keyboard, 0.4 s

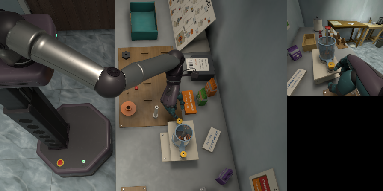R 170 1014 413, 41 87 -29, -56 -1 -83, 23, tips 15 20 124, 15 73 126, 6 44 74, -10 40 66, -22 39 60. Base. Camera 1163, 1 90 44, 100 -1 0

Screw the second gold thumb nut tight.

> d20 r1 s30
